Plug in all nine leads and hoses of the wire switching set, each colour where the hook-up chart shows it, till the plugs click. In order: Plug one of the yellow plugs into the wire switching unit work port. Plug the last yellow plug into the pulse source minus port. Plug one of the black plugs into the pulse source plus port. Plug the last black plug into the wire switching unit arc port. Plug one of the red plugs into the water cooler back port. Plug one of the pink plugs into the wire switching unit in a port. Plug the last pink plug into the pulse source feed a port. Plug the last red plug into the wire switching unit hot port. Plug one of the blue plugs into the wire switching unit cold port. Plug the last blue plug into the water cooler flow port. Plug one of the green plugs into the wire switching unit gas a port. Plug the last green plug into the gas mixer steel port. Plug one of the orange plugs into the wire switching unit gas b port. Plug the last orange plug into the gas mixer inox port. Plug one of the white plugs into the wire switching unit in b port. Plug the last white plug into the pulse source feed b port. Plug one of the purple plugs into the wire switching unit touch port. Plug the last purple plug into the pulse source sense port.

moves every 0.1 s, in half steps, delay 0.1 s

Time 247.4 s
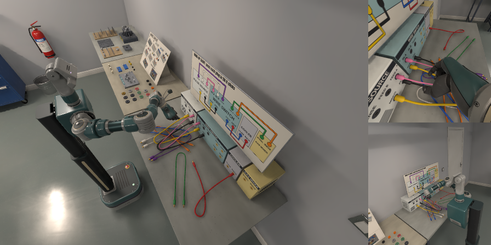C549 R485735469544581538543517412019t515523624i515571625m506543574r490540566l478539559e445669397

B499486499
B499476499
R500500496 B499468499
B498461500
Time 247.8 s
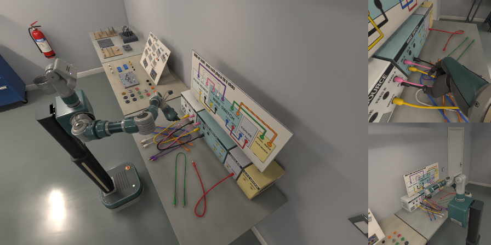C549 R487735465545581538543517411019t515523624i515571625m506543574r490540566l478539559e447669392

B498455499
B498451499
B498450499
B497449499
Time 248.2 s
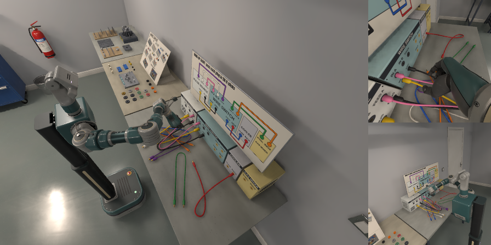C549 R496735448545581538543517411019t515523624i515571625m506543574r490540566l478539559e455669376

B497451499
B498453499
B498458499
B498464500
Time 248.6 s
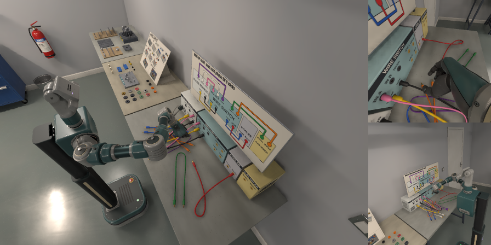C549 R505735428545581538543517411019t515523624i515571625m506543574r490540566l478539559e464669357

B499472500
B500481500
R497498503 B500490500
hold
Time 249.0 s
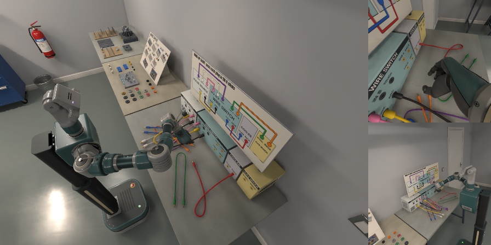C549 R510735417545581538543518411019t515523624i515571625m506543574r490540566l478539559e470669345

hold
hold
hold
hold
